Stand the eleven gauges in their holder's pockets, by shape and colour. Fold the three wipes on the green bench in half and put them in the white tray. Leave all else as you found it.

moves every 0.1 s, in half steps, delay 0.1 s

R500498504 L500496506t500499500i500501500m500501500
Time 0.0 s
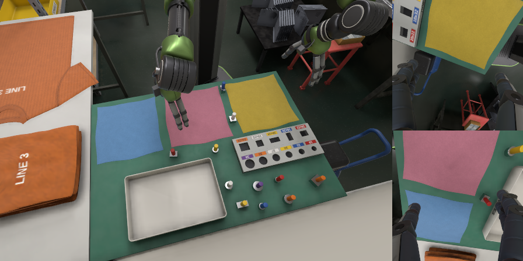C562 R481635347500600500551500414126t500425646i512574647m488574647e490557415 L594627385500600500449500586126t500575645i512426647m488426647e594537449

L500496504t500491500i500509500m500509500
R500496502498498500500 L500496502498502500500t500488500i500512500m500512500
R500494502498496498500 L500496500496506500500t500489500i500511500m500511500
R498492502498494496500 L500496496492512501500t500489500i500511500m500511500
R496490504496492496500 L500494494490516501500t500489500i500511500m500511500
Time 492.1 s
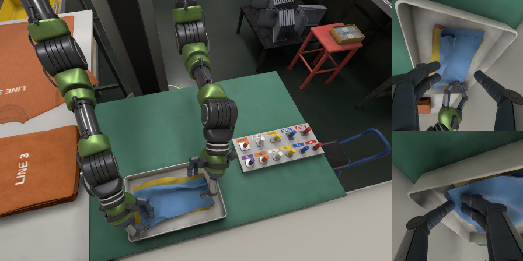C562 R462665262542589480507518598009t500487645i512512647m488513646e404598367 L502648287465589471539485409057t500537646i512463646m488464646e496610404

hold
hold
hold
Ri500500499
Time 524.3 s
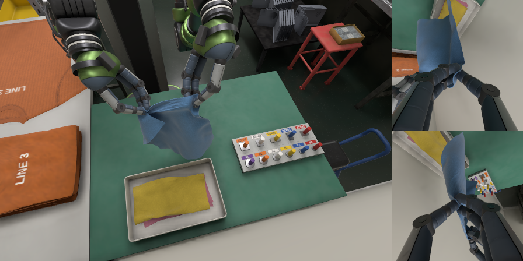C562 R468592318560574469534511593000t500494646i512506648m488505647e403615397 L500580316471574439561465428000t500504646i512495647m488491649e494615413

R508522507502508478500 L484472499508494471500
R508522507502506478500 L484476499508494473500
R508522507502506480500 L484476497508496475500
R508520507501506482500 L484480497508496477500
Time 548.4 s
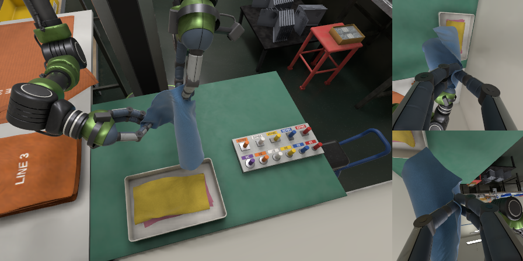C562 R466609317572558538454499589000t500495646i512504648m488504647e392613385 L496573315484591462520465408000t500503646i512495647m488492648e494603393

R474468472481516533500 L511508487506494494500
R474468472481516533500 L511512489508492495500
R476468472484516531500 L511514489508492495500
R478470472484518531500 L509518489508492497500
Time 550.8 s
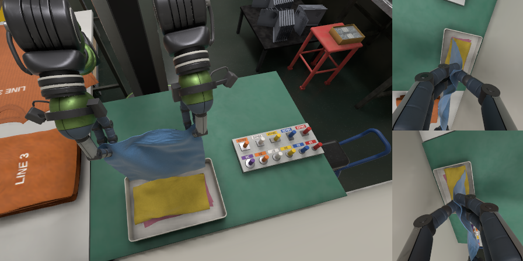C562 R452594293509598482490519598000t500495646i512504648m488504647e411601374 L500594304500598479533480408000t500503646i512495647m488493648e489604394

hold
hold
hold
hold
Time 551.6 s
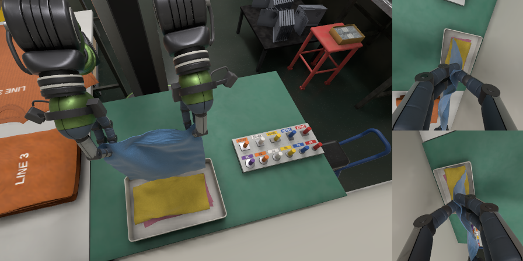C562 R452594293509598482490519598000t500495646i512504648m488504647e411601374 L500594304500598479533480408000t500503646i512495647m488493648e489604394

hold
R500500502 L500500502
R500504502 L500502502
R498508500 L500508502
R498514500498500500500 L500514502
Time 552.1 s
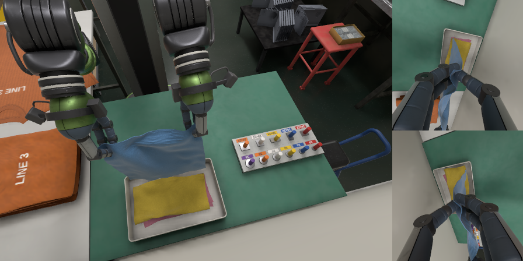C562 R452595293509598482490519598000t500495646i512504648m488504647e411601375 L500594304500598479533480408000t500503646i512495647m488493648e489604394

R496518500 L500520502
R496524500 L500524500
R496528498 L500530500
R498534496498500500500 L500534500498500500500
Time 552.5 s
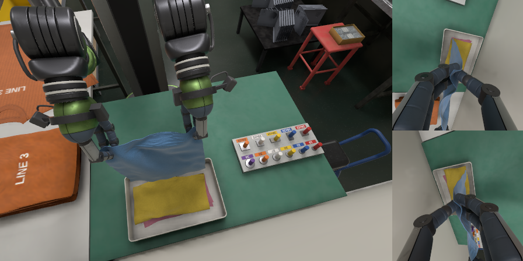C562 R452598293509598481490520597000t500495646i512504648m488504647e409603376 L500598304500598479533480408000t500503646i512495647m488493648e489605396

R498538494 L502540498
R499542492 L502542498
R499542488498500498500 L503542490498500500500
R501540482 L503540484
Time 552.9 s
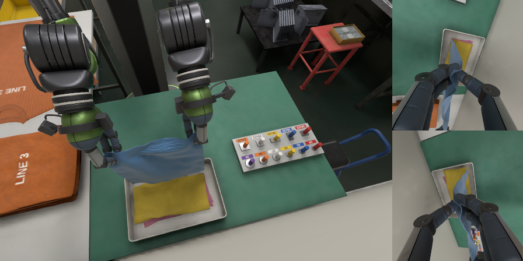C562 R452604291509598480490520597000t500495646i512504648m488504647e408604378 L500604303500598478534479408000t500503646i512495647m488493648e489607399

R502538476 L506540476498500500500
R504536472496500500500 L506538472
R505534468 L507536468496500500500
R507534468 L507534466
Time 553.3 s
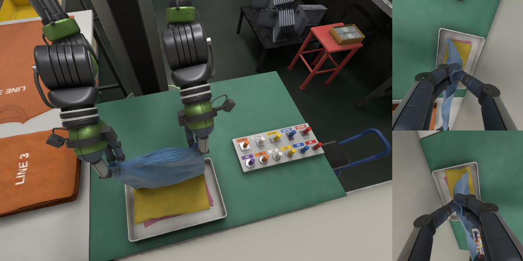C562 R453611287510597479490522597000t500495646i512504648m488504647e407605378 L502611299500597477533479408000t500503646i512495647m488493648e489608400

R507534468 L507532466
R507534468498500500500 L507532466
R507534468 L509532467
R507534468496500498500 L509534467496500500500
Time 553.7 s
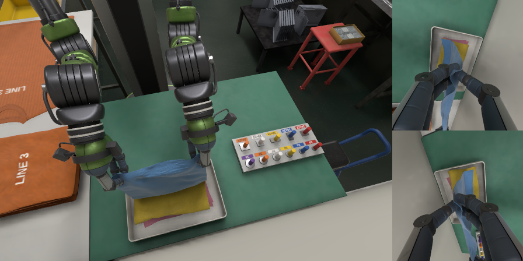C562 R454616281510597479490522597000t500495646i512504648m488504647e407604377 L503617293500597476533478408000t500503646i512495647m488493648e490607398

R507532468 L509532467
R507532468 L507532468
R507532466496500500500 L507532468
R507534466 L507534468498500498500
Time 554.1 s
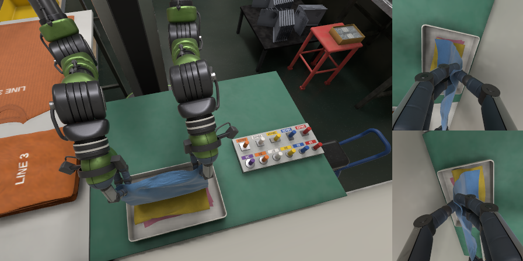C562 R455621277511597477490524597000t500495646i512504648m488504647e407604376 L504621288500597475533477409000t500503646i512495647m488493648e490606397

R507534466 L509534467496500498500
R507534468 L509534467
R507532468498500500500 L509532467
R507532468496500498500 L509532467
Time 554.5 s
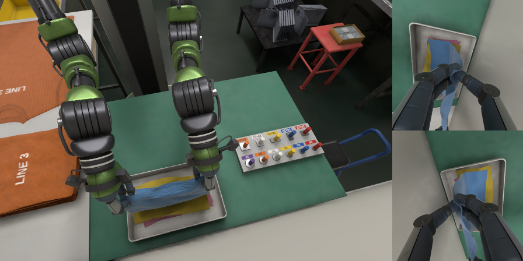C562 R456627271510597477490524596000t500495646i512504648m488504647e407602374 L505627283501597474533475409000t500503646i512495647m488493648e491605395

R507532468 L507534466498500500500
R507534468 L507534466
R507532468 L507532468496500500500
R506530470496500500500 L508532471
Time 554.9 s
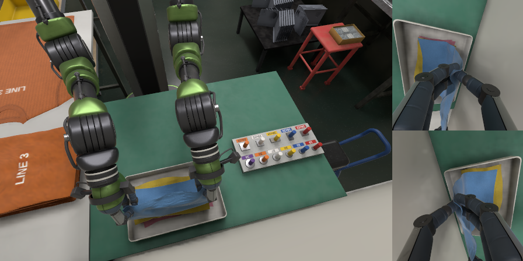C562 R458632266511596475491526596000t500495646i512504648m488504647e408600371 L507632277501596474533475409000t500503646i512495647m488493648e491603392

R506530472 L508528473
R506526474 L506526472
R506524476 L504524476498500500500
R504522480 L504522478
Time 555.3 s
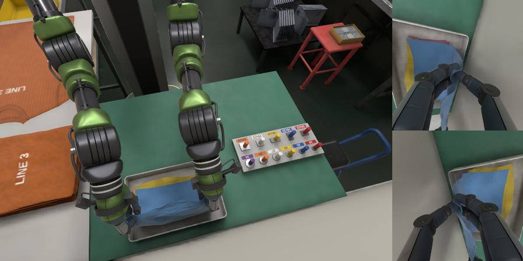C562 R459638260511596474490527596000t500495646i512504648m488504647e409596368 L508638271501596473533474409000t500503646i512495647m488493648e492599389

R503518482498500500500 L503518482
R501514486 L503514486498500500500
R501510490 L503508490
R500506494 L500504494
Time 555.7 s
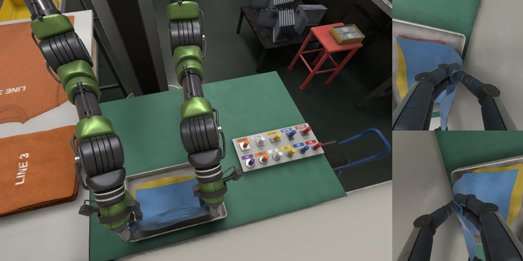C562 R459640258511596474490527596000t500495646i512504648m488504647e410594366 L509641269501596472533473410000t500503646i512495647m488493648e492598387

L500502498
hold
hold
hold
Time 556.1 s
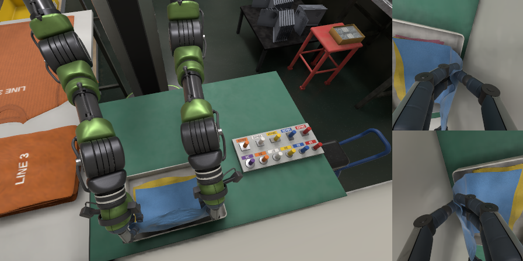C562 R460641257511596473490528596000t500495646i512504648m488504647e410593365 L509641268501596472533473410000t500503646i512495647m488493648e492597386

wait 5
R498498504 L498498504
R497500508 L498498506
R497502512 L497500510
R495504516502500500500 L497502516502500500500
R494504520 L494506520
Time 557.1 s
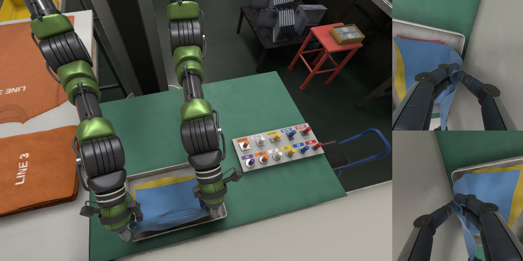C562 R459642258511596474490527596000t500495646i512504648m488504647e410595366 L509642269501596472533473410000t500503646i512495647m488493648e492598387

R494506524504498500500 L494506524504500500500
R494510528504498500500 L494510528504500500500
R491514531506498500500 L493512532506500500500
R491514531 L493514532
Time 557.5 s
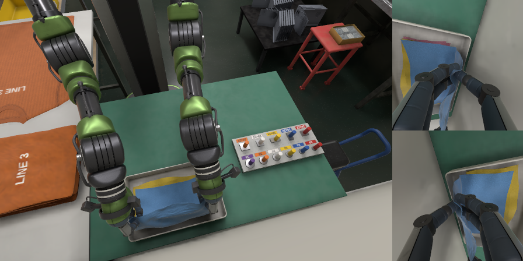C562 R458643262511596476490525596000t500495646i512504648m488504647e409597368 L508643273501597474533475409000t500503646i512495647m488493648e492600390

R491516531506500502500 L491514531506502500500
R493518532 L491518531
R493518532506500502500 L493518532506502500500
R494522530 L494520530506500500500
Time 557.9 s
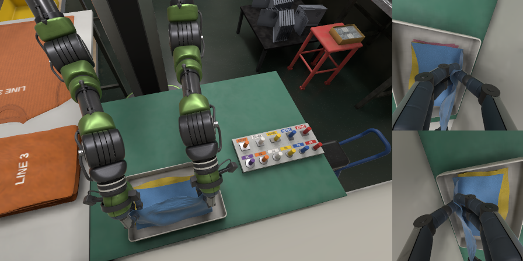C562 R457646266510597478489523597000t500495646i512504648m488504647e408599371 L507646277500597476533477408000t500503646i512495647m488493648e491602392

R494522530506498500500 L494522530506500500500
R494522528506498500500 L494522528506500502500
R492522527506498500500 L494522528
R492524525506498502500 L496524526504500500500
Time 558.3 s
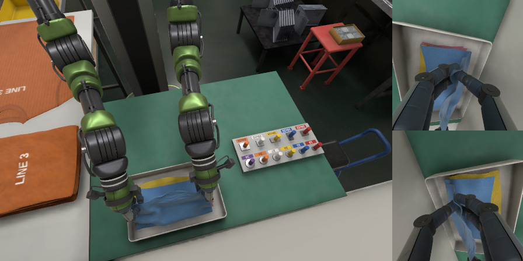C562 R456650270510598482488520597000t500495646i512504648m488504647e407602374 L506650282499598480533481407000t500503646i512495647m488493648e491605396

R494524526 L496524526506500500500
R494526526504498502500 L494526524
R494528524504500500500 L494528524506500500500
R494526522506500500500 L494528524
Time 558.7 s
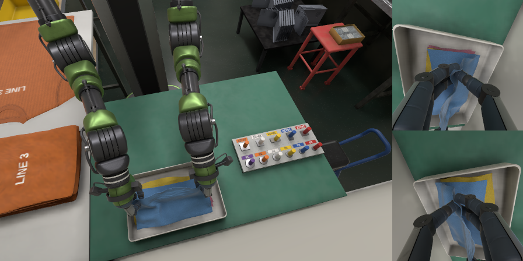C562 R456654274509598484487517598000t500495646i512504648m488504647e406604376 L505653285499598482533483407000t500503646i512495647m488493648e491606397

R494526522506500500500 L496526522506502500500
R494526522 L496526520
R494524520504498502500 L497524518
R497520518504498502500 L497522516504500502500
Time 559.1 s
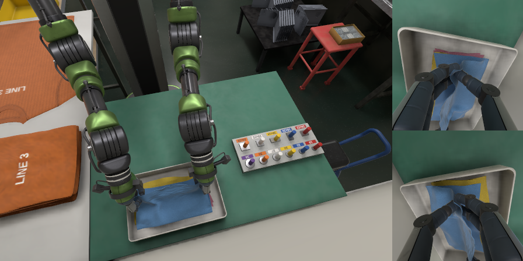C562 R455659277508599487487514598000t500495646i512504648m488504647e405605378 L505659288499599485532486406000t500503646i512495647m488493648e490608400

R497516514 L497516514
R497512512 L497512512
R497508508502500500500 L497508510502500500500
R498504506
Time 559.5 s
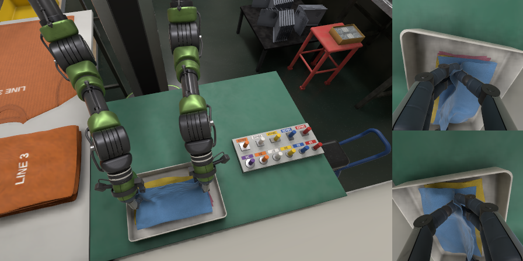C562 R455661279508599488486513598000t500495646i512504648m488504647e405606378 L504661290498599486532488406000t500503646i512495647m488493648e490609401

hold
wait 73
Rt500516492i500487494m500487494 Lt500484492i500512495m500514493
Rt500506495i500496496m500496496 Lt500495496i500503497m500506496
Rt500491499i500511499m500510499 Lt500511499i500490499m500493498
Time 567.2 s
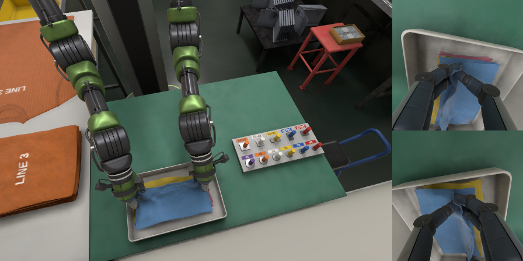C562 R454662279508599489487512598000t500494646i512504647m488504647e405606378 L504661290498599487532488406000t500504646i512495647m488493648e490609401

Rt500484500i500517500m500517500 Lt500515499i500483499m500487498
Rt500481501i500519500m500519500 Lt500520500i500483500m500484499
Rt500488500i500512500m500512500 Lt500513501i500489501m500489501
Rt500495500i500505500m500505500 Li500496501
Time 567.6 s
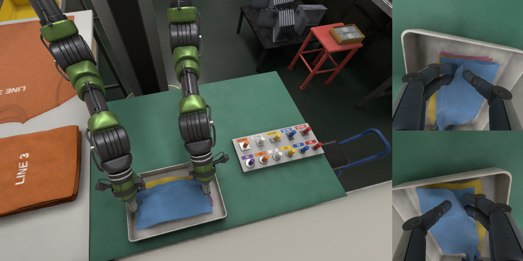C562 R454662279508599489487512598027t500477645i512521647m488521646e405606378 L504661290498599487532488406026t500522645i512478646m488479646e490609401

hold
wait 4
R498496506 L498496504
R497494508 L497494508
R497492512 L497492512
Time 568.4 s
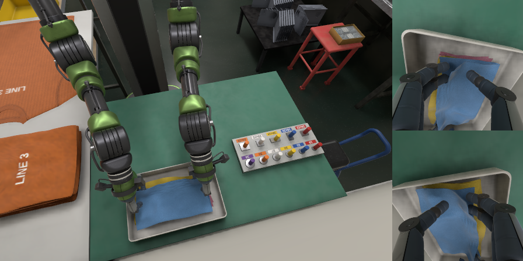C562 R454661280508599489487512598029t500476646i512522647m488523647e404606379 L504661291498599487532488406029t500524646i512478647m488477647e490609401

R497490516 L497490516
R494490520 L494490520
R494488522 L494488522
R494484522 L494486524
